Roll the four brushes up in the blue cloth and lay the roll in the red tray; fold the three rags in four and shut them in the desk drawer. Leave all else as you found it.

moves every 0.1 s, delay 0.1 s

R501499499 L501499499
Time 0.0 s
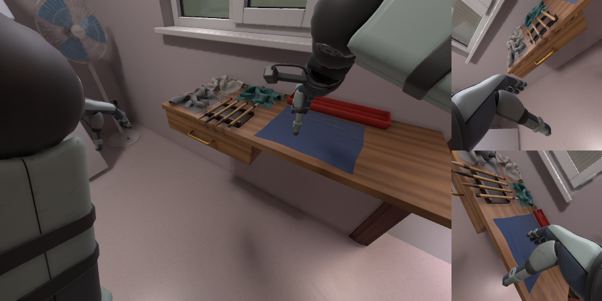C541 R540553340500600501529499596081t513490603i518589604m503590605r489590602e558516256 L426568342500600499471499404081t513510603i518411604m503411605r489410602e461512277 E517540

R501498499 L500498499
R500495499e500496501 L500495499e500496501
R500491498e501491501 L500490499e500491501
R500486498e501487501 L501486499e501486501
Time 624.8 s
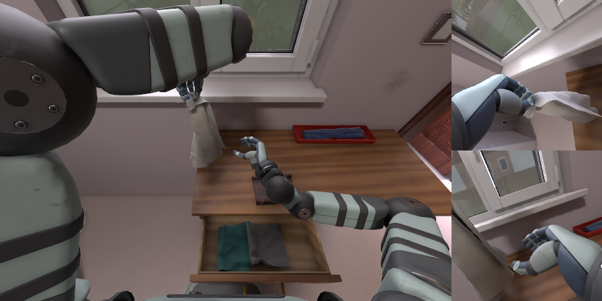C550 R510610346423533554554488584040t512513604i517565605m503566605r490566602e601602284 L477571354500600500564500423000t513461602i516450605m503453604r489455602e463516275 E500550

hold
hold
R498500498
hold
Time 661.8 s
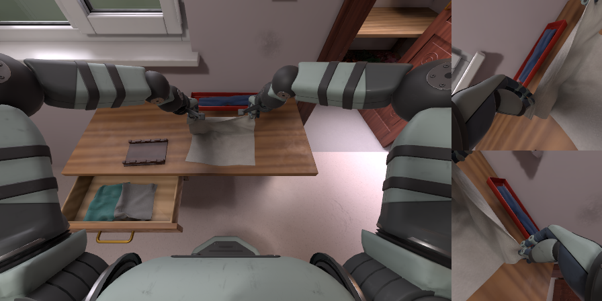C558 R523620366500600500486500599000t513540603i520544606m502538604r490538602e574543300 L469624364500600499480500402000t513460601i516450605m503453604r489455602e422538297 E500557

hold
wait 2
R499501490 L499502492
R499504481 L498505485
R498505477 L497507483501499500500
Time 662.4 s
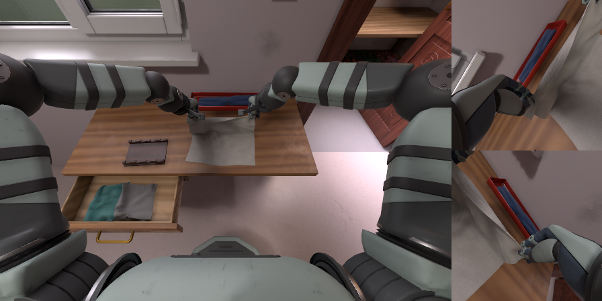C558 R523620366500600500486500599000t513540603i520544606m502538604r490538602e574542300 L469624364500600499480500402000t513460601i516450605m503453604r489455602e421538297 E500557

R498506478 L497508483
R498508479500501499500 L498509484
R499509480 L498509485
R498510481 L498510485
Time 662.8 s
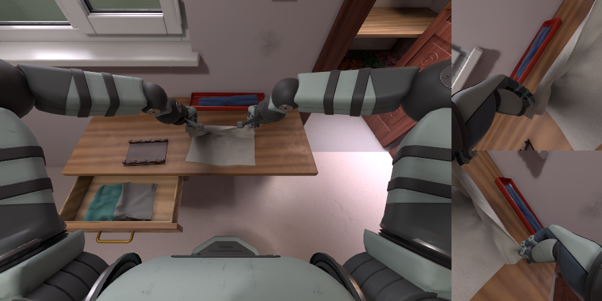C557 R522623357500600500486500599000t513540603i520544606m502538604r490538602e576542299 L468627357500600500481500402000t513460601i516450605m503453604r489455602e419538296 E500557

R498511482e503507503 L498511485
R498513482 L498512485
R499514482 L498513486
R499516483 L498514487
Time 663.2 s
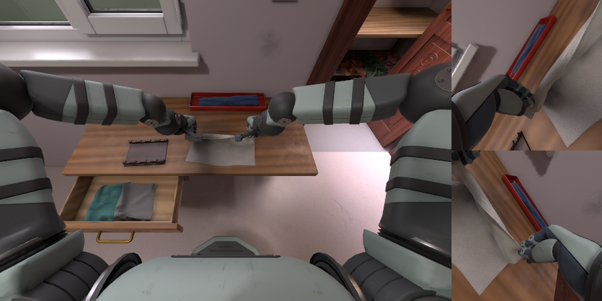C558 R521629348500600500487500599000t513540603i520544606m502538604r490538602e576544300 L467633350500600500481500402000t513460601i516450605m503453604r489455602e417540296 E500557

R498516485 L498514488
R498516487 L499514490
R499515489 L499513491e498511504
R500514490 L499512492e498510504
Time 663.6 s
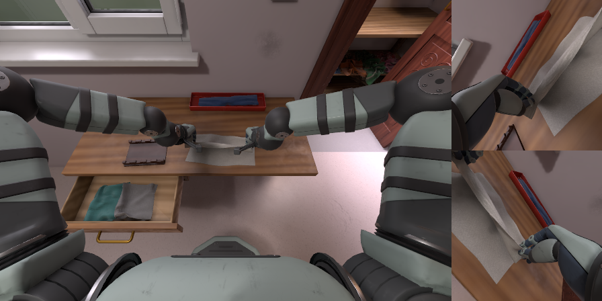C557 R521636342500600500487500599000t513540603i520544606m502538604r490538602e575547302 L466639346500600500481500402000t513460601i516450605m503453604r489455602e417542297 E500557

R500514491 L499511493e500509504
R500513493 L500511494e501508504
R500513493 L500511494e501509504
R500513494 L500511495e501509504
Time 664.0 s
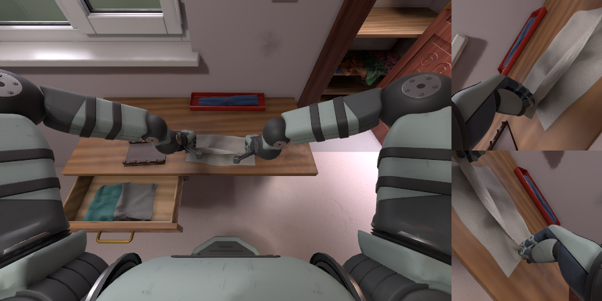C558 R521642339500600500487500599000t513540603i520544606m502538604r490538602e574550303 L466644343500600500481500402000t513460601i516450605m503453604r489455602e416546298 E500557

R500512495 L500509497e502508504
R500507497 L500505498e501505503
L500501499e501503502
Le501502501
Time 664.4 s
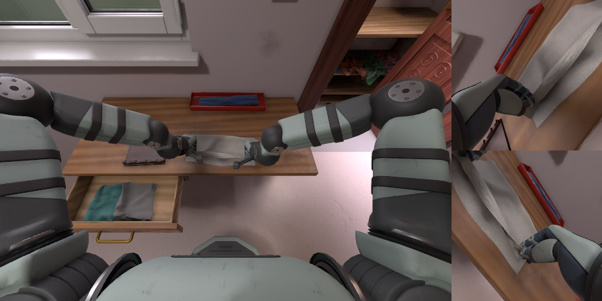C558 R520647338500600500487500599000t513540603i520544606m502538604r490538602e573553305 L466648342500600500481500402000t513460601i516450605m503453604r489455602e416548300 E500557

hold
R501500499
R501501498 L500501499
R500503496 L500503498500500501500
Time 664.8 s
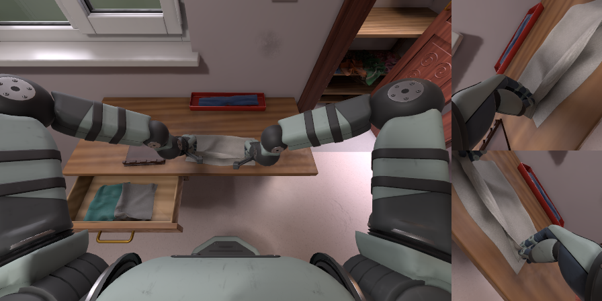C557 R520647338500600500487500599000t513540603i520544606m502538604r490538602e573553305 L466648342500600500481500402000t513460601i516450605m503453604r489455602e416549300 E500557

R500504495500499501500 L500503497
R501504495 L500503497
R501502496499500500500
L500501498
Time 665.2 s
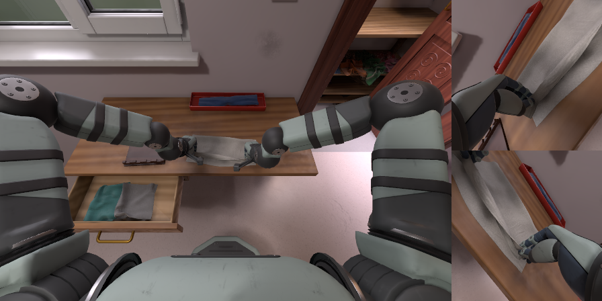C557 R520648336500600500486500599000t513540603i520544606m502538604r490538602e574554305 L466650341500600500481500402000t513460601i516450605m503453604r489455602e417549300 E500557

hold
hold
hold
R501499497t503523487 L500499497
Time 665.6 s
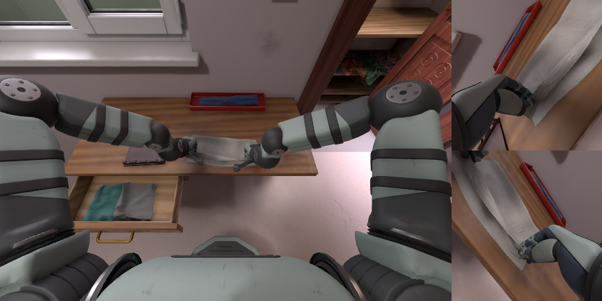C558 R520649336500600499486501599000t513540603i520544606m502538604r490538602e573554305 L466650341500600500481500402000t513460601i516450605m503453604r489455602e417549300 E500557

R501499494t502517491i496483492m502496497r500501500 L500499495t501488495i501512496m501503499r500499500
R500500493t500503498i497493497m501502499r500506500 L500499494t500503500i501503499m501497500r500494500
R500500493t499497501i498497499m500503501r500505500 L500500494t499510503i501501500m500497501
R500500493t499492502i498501499m500507501r500507500 L500500495t498515503i500496500m500494501r500492500
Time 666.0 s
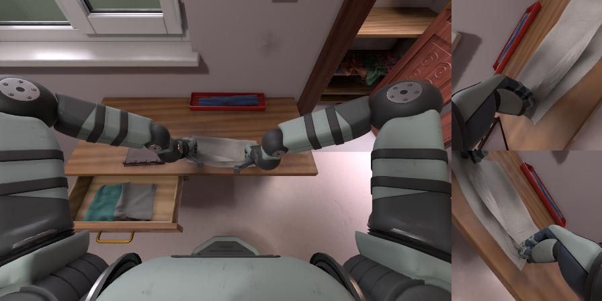C558 R520649334500600499486500599000t514540603i519545606m503539604r490540602e573554305 L466650340499600500481500402000t514461602i518449605m503452604r489454602e417549300 E500557

R500499493i498497498r500503500 L500499494i500498501m500497501r500497500
R500499493t499489501i498499497m501510501r500505500 L500499494t500508500i500496500m500496500r500496500
R500499494t499488499i499504497m501512500r500507500 L501499495t500507500i500494500m500494500r500494500
R500499496t499488499i499509498m501515500r500508500 L501499496t500508500i500491500m500491500r500491500
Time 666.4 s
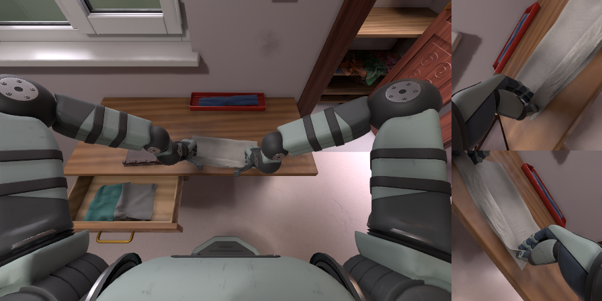C558 R520649332500600500486500599002t513532605i517547605m504546605r490546602e572554305 L466650337499600500481500402015t512475604i518447606m503447605r489447602e417549300 E500557

Rt500491500i500512498m500517500r500509500 L501499498
Rt500492500i500514498m500518499r500510500
R500500499i500511499m500514499r500508500
Ri500506501
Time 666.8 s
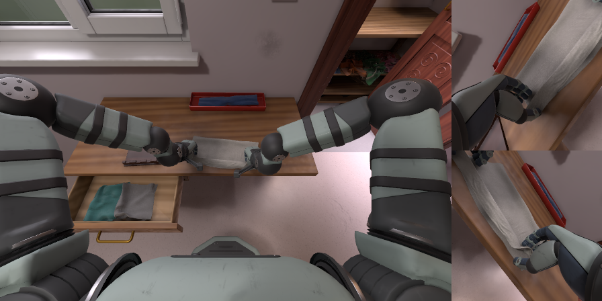C557 R520649331500600500486500599030t512520604i517561603m504564604r490557602e572553305 L466650337499600500481500402031t512482604i518438606m503439605r489438602e417549300 E500557

Ri501498502m499495501
Ri501495502m499491501
Rm500492501
Ri500498501m500496501
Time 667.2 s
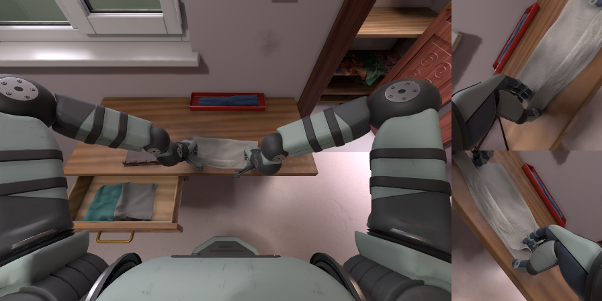C558 R520649331500600500486500599037t512517604i518565604m503568604r489562602e572553305 L466650337500600500481500402032t512483604i518438606m503438605r489438602e417549300 E500557

hold
hold
R500497496r500501500 L500496499t500501500i500499500m500499500r500499500
R500495493 L500493499
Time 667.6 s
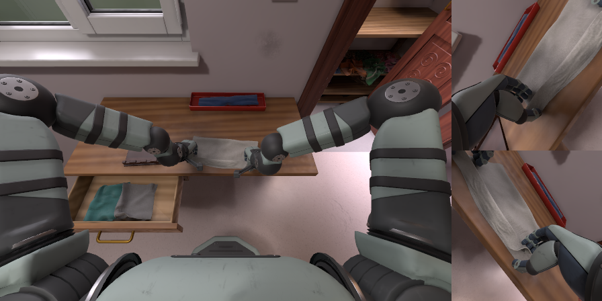C558 R520649331500600499486501599033t512517604i518562605m503562605r489562602e572553305 L466650337499600500481500402032t512483604i518438606m503438605r489438602e417549300 E500557

R500495491r500501500 L500492499
R500495490t500498500i500502500m500502500r500502500 L500492499t500501500i500499500m500499500r500499500
R500496489t500494500i500506500m500506500r500505500 L499493500t500505500i500496500m500496500r500496500
R500497489i500505500m500505500r500505500 L498493500i500495500m500495500r500495500
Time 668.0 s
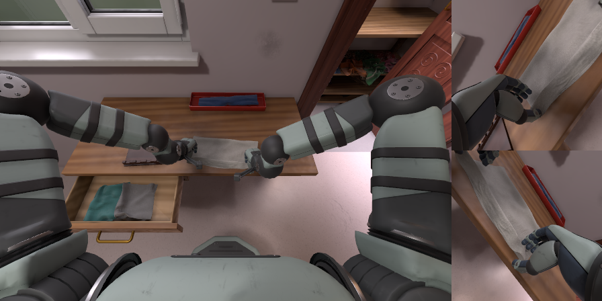C557 R520647327500600500486500599035t512516604i518563605m503563605r489564602e571552305 L466647337499600500481500402035t512484604i518437606m503437605r489437602e416547299 E500557

R500496491500497500500 L497492501500503500500
R501495494500494500500t501499500r500501500 L497491501500506500500t501501500i500500499m500500499r500499500
R503492497500491500500t501497500i500504500m500503500r500504500 L496490502500509500500t501503500i500498500m500498500r500497500
R506490499500487500500t500493500i500507500m500507500r500507500e535502487 L495489504500512500500t500507500i500494500m500494500r500494500
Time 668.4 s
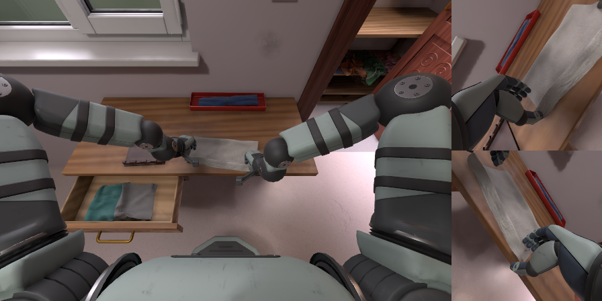C558 R521646325500600500482500598044t512511604i518567605m503567605r489568602e573550304 L465644338500600500477500403042t512488604i518433605m503433605r489432602e414545297 E500557

R509487500501485501500t500491500i500508500m500509500r500509500 L495488506500514500500t500510500i500490500m500490500r500491500
R511484502501485501500i500506500m500506500r500506500 L495487507500515500500i500493500
R513481503500485500500 L494487508500515500500t500504500m500496500
R513481504500485500500 L493487508500514499500e485502490
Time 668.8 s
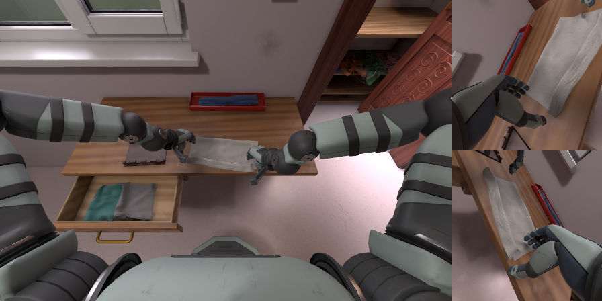C557 R525639325500600500460500592061t513503604i518576605m503576605r489577602e588550297 L462639341500600500456500410061t513497605i518424605m503424605r489424602e406543292 E500557

R508487502 L495492505500509499500e490503494
R503495500500497500500 L498496502500503500500e497502499
R500499500500499500500
R500500500
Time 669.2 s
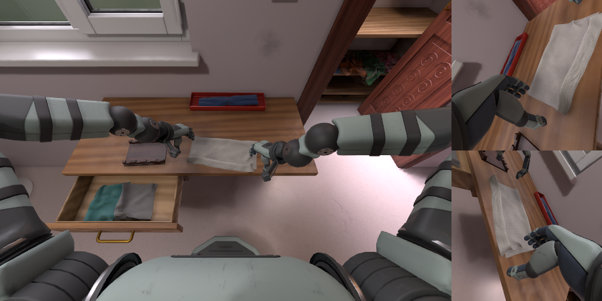C557 R527635326500600500450500587062t513502604i518577605m503576605r489577602e597550290 L460636343500600500446500416062t512498605i518424605m503423605r489423602e402544289 E500557

hold
hold
hold
R500500501500494500500 L501500503500506500500
R499500503500489500500 L502500508500513500500
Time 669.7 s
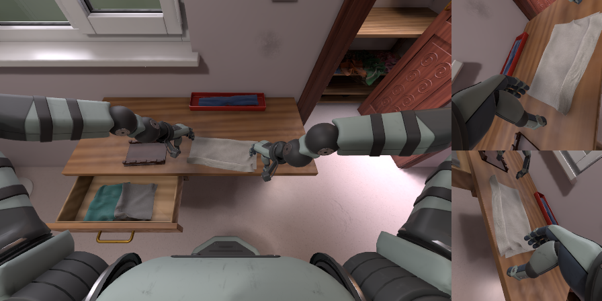C557 R527635326500600500449500586062t513502604i518577605m503576605r489577602e597550290 L461636343500600500446500416062t512498605i518424605m503423605r489423602e402544289 E500557

R498500504500487500500 L504501510500516500500
R498500504501486500500 L505500510500516500500
R497500504501486500500 L507500508500516500500
R496500503500487500500 L509500507500516500500
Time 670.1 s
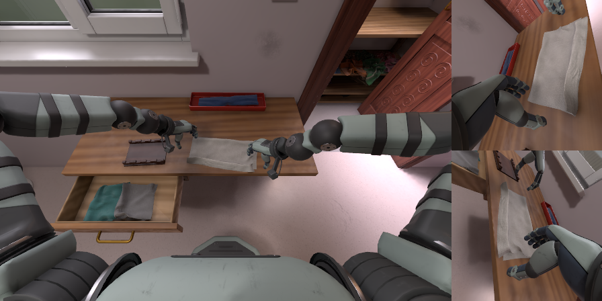C558 R527636328500600500433500574062t513502604i518577605m503576605r489577602e600552288 L462636348500600500428500430062t512498605i518424605m503423605r489423602e403546290 E500557

R494500503500487500500 L511500507500516500500
R494500503500487500500 L511500507500516501500
R494501504500486500500 L512501506500516500500
R493501503500486500500 L513501505500516500500
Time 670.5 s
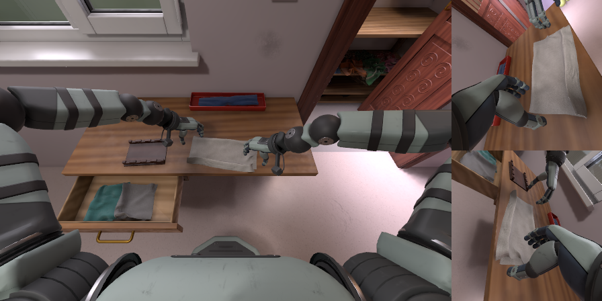C557 R525636330500600500421500562062t513502604i518577605m503576605r489577602e599553289 L466637350499600499415499447062t512498605i518424605m503423605r489423602e408547295 E500557

R491501503500487500500 L514501504500516500500
R488501503500487500500e490505510 L515501504501516500500
R482502503500487500500 L520502503500515500500
R475503504500487500500 L525503503500515500500
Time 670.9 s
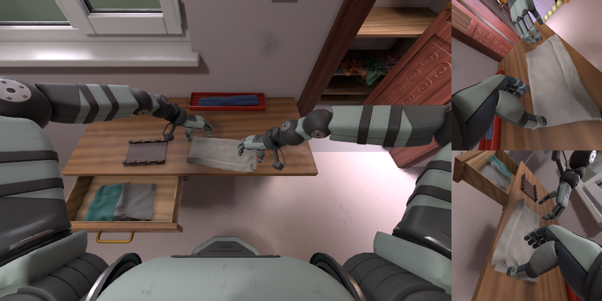C558 R521637332501600500411500545062t513502604i518577605m503576605r489577602e596553292 L472637353499600500405499469062t512498605i518424605m503423605r489423602e414549299 E500557

R469503504500487500500 L529504503500516500500
R467504504500487500500 L530504503500516500500
R468505503500487501500 L529504501500516500500
R471505502500488501500 L526505500501515500500
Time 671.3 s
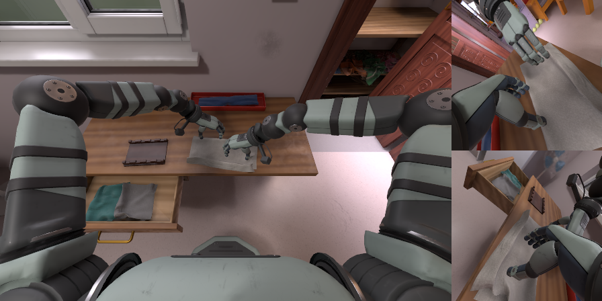C558 R507638334501600500403501524062t513502604i518577605m503576605r489577602e585554300 L485639355499600500400499495062t512498605i518424605m503423605r489423602e426552304 E500557

R477506501501490500500 L521506500501512500500
R483507500501493500500 L516508499500508500500
R488510499 L512510499
R490512499 L510511499
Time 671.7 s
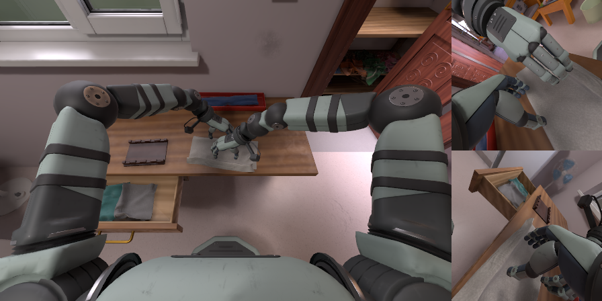C558 R498642335500600500401500511062t513502604i518577605m503576605r489577602e575556305 L494643355499600500401499511062t512498605i518424605m503423605r489423602e436557308 E500557

R493513500 L508513499
R495513499 L506513499
R497509499 L502509499
R499503499 L500503499
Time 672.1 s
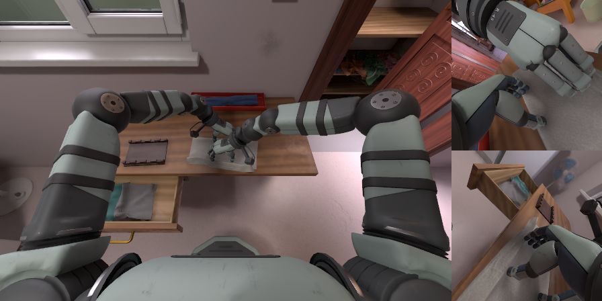C558 R495647335500600500401500511062t513502604i518577605m503576605r489577602e571560307 L497648355499600500401499511062t512498605i518424605m503423605r489423602e439562309 E500557

hold
L500499498
hold
hold
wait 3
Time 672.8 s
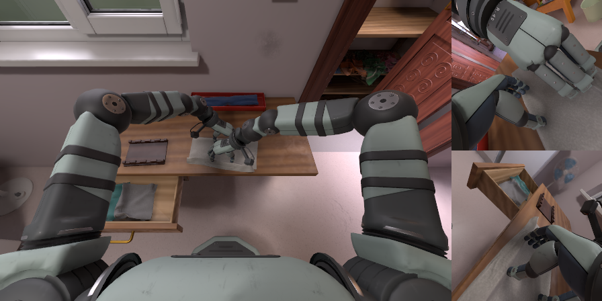C558 R495648335500600500401500511062t513502604i518577605m503576605r489577602e571561307 L497649355499600500401499510062t512498605i518424605m503423605r489423602e439562309 E500557

R500499500
hold
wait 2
R500502498 L500501499
R500505498 L500504498
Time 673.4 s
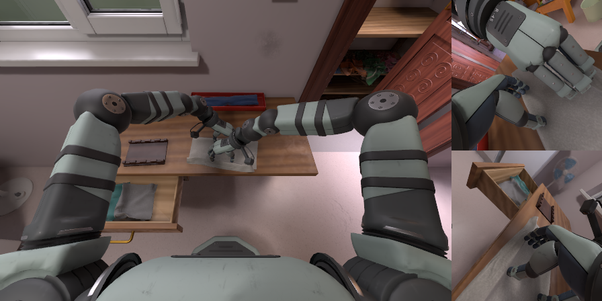C558 R495648335500600500401500511062t513502604i518577605m503576605r489577602e571561307 L497649355499600500401499510062t512498605i518424605m503423605r489423602e439562309 E500557

R500507499 L500506498
R500507500 L500507499
R500506499 L499506499
R500505499 L499504499
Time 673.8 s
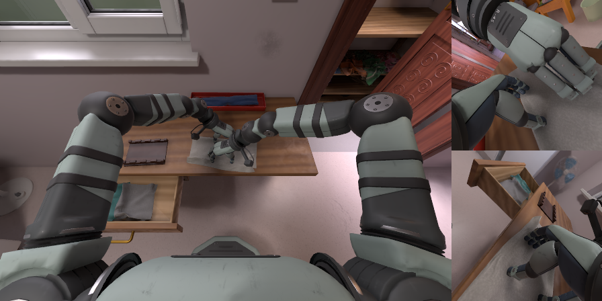C558 R495650335500600500401500511062t513502604i518577605m503576605r489577602e571562307 L497651355500600500401500511062t512498605i518424605m504423605r489423602e440564310 E500557

R501505499
Rm500501500 Lr501500500
hold
Rt500501501
R501504499m501502501
Lm499500501
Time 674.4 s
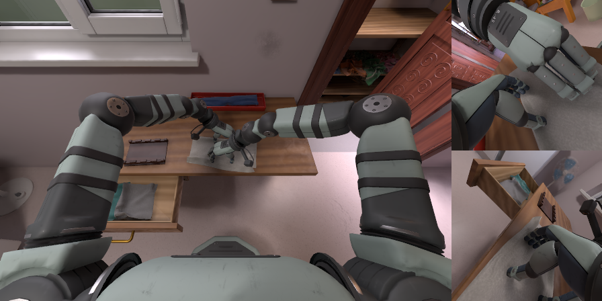C557 R494650336499600501401499511062t512501604i518576605m503576605r489577602e571563308 L497651356500600500401500511062t512498605i518424605m504423605r489423602e440565310 E500557

R501504499 Li499499500
Rm500502500
Rt500503500i500498500m500499500r500497500
Rt500510500i499494500m500497500r500494500
Rt501516500i499490500m500495500r500494500
Rt501525498i499486500m500492500r500495500 Lr500502500
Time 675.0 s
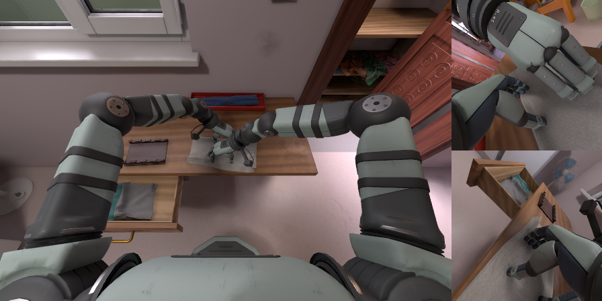C557 R494650336500600501401500511060t512503605i518575605m503575605r489574602e570563308 L497651356501600500401500511062t512498605i517423605m504423605r489423602e440565310 E500557

R501504499i500487499m500492499r500495500 Lt501489500i500506500m500504500r500506500
R501504499t502516497i500489499m500491499r500493500 Lt501477499i500512500m500507500
Rt501507498i500491498m500491499r500491500 Lt502469495i500517499m500510499r500506500
Rt501501499i500495499m500494500r500494500 Lt502472494i500517498m500511499r500507500
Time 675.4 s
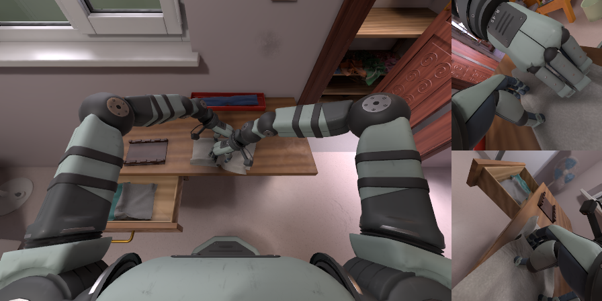C557 R494650336500600501401500511027t512524603i517562605m503565604r489567602e570563308 L497651356500600500401500511050t513490605i517428605m504427605r489427602e440565310 E500557

Rt500492501i500502501m500502501r500501500 Lt501486496i500514498m500511499r500508500
Rt500485502i501510501m500508501r500508500 L498503499500500500500t500499500m500509500r500510500
Rt500483502i501512501m500510501r500509500 Lt499505502i500504500m500506500r500510500
Rt500485501i501512501m500509501 Lt499507503i500501501m500504501r500510500
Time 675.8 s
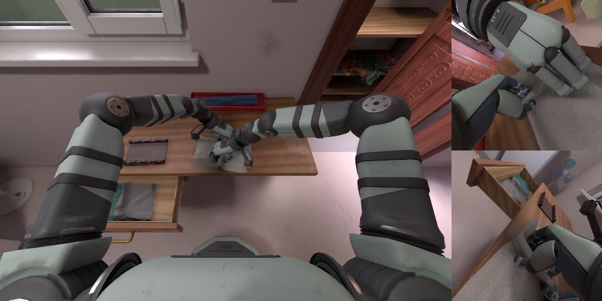C557 R494650336500600501401500511024t513523603i517559604m503561604r489563602e570563308 L497651355500600500401500511012t515465600i517443604m504438604r489435602e440565310 E500557

Rt500488501i500509501m500506501 L499503499t499506502i500499501
Rt500490500i500507500m500504500 Lt499505502r501505500
Rm500503500 Lr501504500
Rt501500500i500501500m500501500r500497500 L498504499t499503501i500498501r500501500
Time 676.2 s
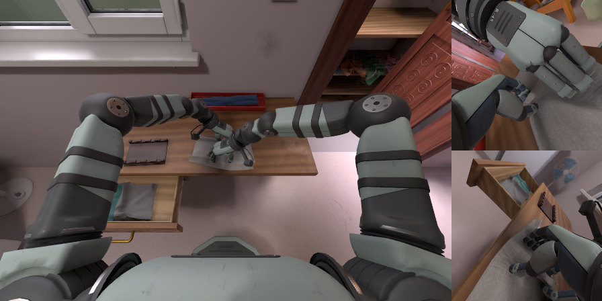C557 R494650336500600501401500511051t512508605i518571605m503571605r489571602e570563308 L497651356501600500401501511015t514472603i517445604m504444604r489445602e440565310 E500557

Rt501512500i500494500m500496500r500495500 Lt499509501i500493501m500494501r500494500
Rt502522497i500488499m500493499r500496500 Lt499515501i500488501m500489501r500490500
Rt503531494i499483498m500491499 Lt499515501i500487501m500488501r500490500
Ri500485498m500491499r500496500 L499504498t500514501i500488501m499490501r500490500
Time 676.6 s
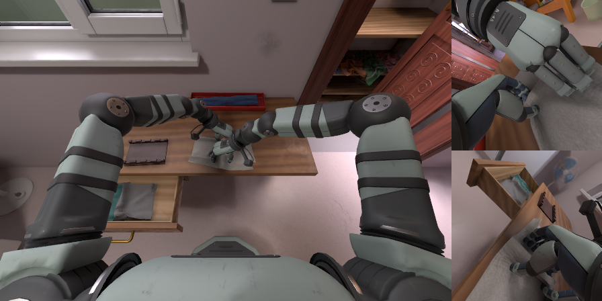C557 R494650336500600501401500511048t512510605i518570605m503571605r489567602e570563308 L497651356501600501401501511021t513476604i517443605m504442605r489443603e439565310 E500557

Rt501510498m500492500r500493500 L499503498t500511500i501490500m499492500
R502503499t500498501i500496500m500494500r500491500 Lt500509500i501492500
R502504498t499494503r500492500 Li501494500m500496500
Rt499494503i500500501m500498501r500494500 Lr500499499
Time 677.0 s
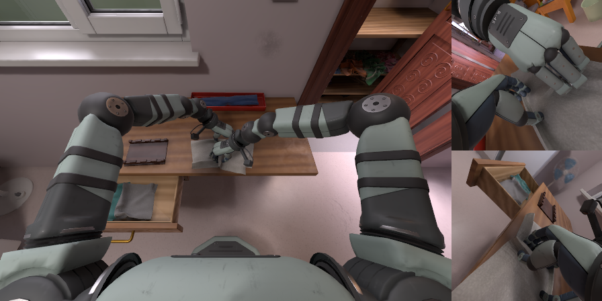C557 R494651336500600501401500511012t514533601i518556604m503559604r489560602e570563308 L497651355501600500401501511048t513491604i518431605m503430605r489432603e439565310 E500557

Rt499495502r500496500 Li500497500m500499501
Rt500495501i500502501m500500501r500499500 Lt500497500i500503500m500502500r500502500
Rt500491501i500505501m500503500r500505500 Lt500494500m500501500r500504500
Rt500486501i500509501m500507500r500510500 L500504499t501482498i500509499m500504499
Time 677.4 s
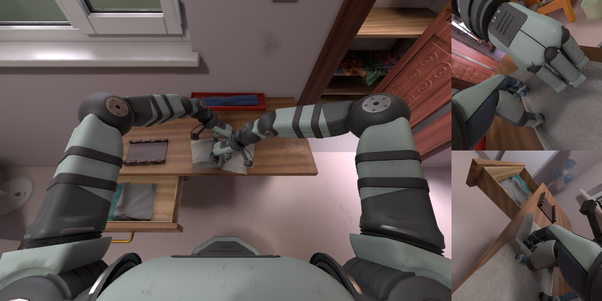C557 R494650336499600501401499511016t513528603i517555604m503558605r489554602e571563308 L497651355501600501401501511050t513493604i518430605m503430605r489431602e440565310 E500557

R502504499t500486502i500510501m500508501r500510500 Lt502472494i500515498m500507499r500503500
Rt500487501i501511501m500507501r500508500 Lt502472493i499517498m500509499r500504500
Rt499489501i501509501r500504500 Lt501485496m500508499r500506500
R502504499t499490500i501507500m500503500 Lt500499501i500506500m500506500r500507500
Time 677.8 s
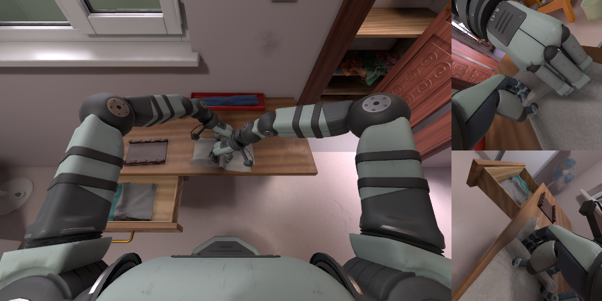C557 R494650336500600501401499511035t513517604i517563605m503565605r489565602e570563308 L497651356501600500401501511016t514468600i517443604m504436604r489436602e440565310 E500557

Rm500503500 Lt499504503i500503500m500505501r500507500
Rt500501500i500501500m500501500r500498500 Lt499505502i500502500m500502501r500504501
Rt501514499i500493500m500496500r500495500 Lt499509503i500497501m500498501r500498501
Rt502524496i499487499m500493499r500495500 Lt499514502i500492501m500494501r501493500
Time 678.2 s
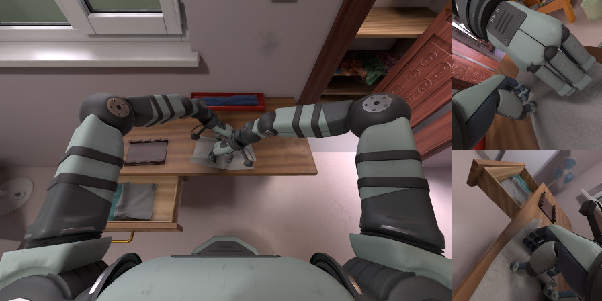C557 R494650336500600501401500511044t512511604i518568605m503568605r489567602e570563308 L497651356501600501401501511012t514468602i517445604m504443604r489443602e439565310 E500557

Rt503530492i499483497m500491498 L498504498t499514502i500491501m500493501r501492500
R501503499t502519494m500493498r500496500 Lt500513501i501490501m500494501r501493500
R502503499t500504499i500494499m500495500r500494500 Lt500511501i501491501r500495500
R502503499t499496502i500498500m500498501r500494500 Lt500509501m499497501r500496500
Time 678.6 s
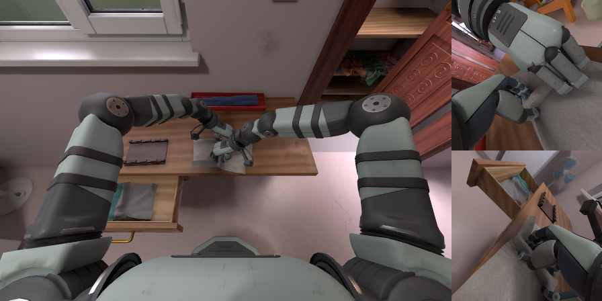C557 R494651336500600500401500511010t514535600i517555604m503560604r489562602e571563308 L497651356501600501401501511029t512480604i517440605m504438605r490437602e440565310 E500557

Rt499494503i500499501r500495500 L499504498t500507500i500494500
R502504499t499494503r500496500 L499503498i500495500m499498500
Rt500495502i500500501m500500501 Lt501503500r500499500
Rt500496501i500501501m500501501r500499500 Lt500499500i500500501m500499500r500503500
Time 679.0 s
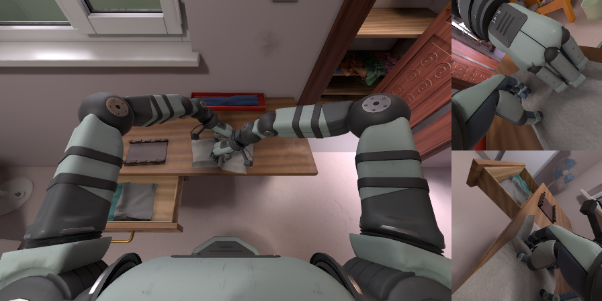C557 R494650336499600501401499511012t513531602i517554604m503557604r489554603e570563308 L497651355501600501401501511042t512489604i518434605m503435605r489434602e440564310 E500557

Rt500493501i500504501m500503501r500504500 L500504499t501488499i500506500m500503500r500506500
R502504499t500489502i501507501m500505501r500508500 Lt502477496i500512498m500507499
Rt500489502i501508501m500505501r500509500 Lt502471492i500516496m500509498r500505500
Rt500489501i501508501m500505500 Lt502478493i500515497m500509498r500506500
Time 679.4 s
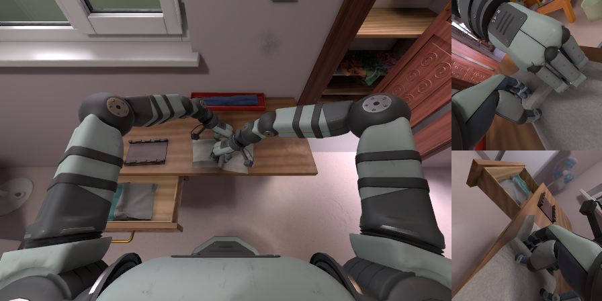C557 R494650336499600501401499511019t513525603i517556605m503558605r489557603e570563308 L497651356501600501401501511029t513479604i518438605m503437605r489438602e439565310 E500557

Rt499490500i500507500m500504500 Lt500493498i500506499m500506499r500506500
Rt499490500i500506500m500503500 Lt499504503i500501501m500503501r500506500
R502504499 Lt499506503r501506500
R502503499t500494501 L499503499t499507503i500499501r501505500
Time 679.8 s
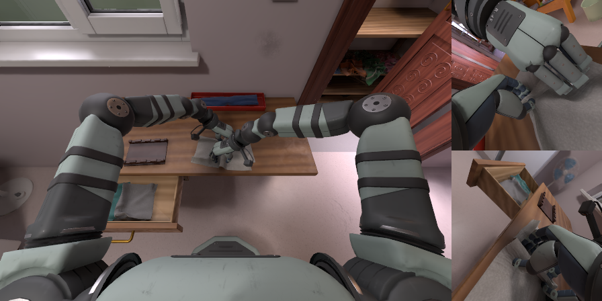C557 R494650336500600501401500511033t512517604i518562605m504563605r489563603e570563308 L497651355501600501401501511004t514464600i518448603m503446603r489444602e440565310 E500557

Rt500499501i500502501r500499500 L498504499i500499501m500501501r501505500
R501504499t501511499i500495500m500498500r500495500 Lt499504502m500500501r500504500
Rt502522495i500489498m500494499 Lt499504501i500498501r500504500
R501504499t503527492i499485497m500492498
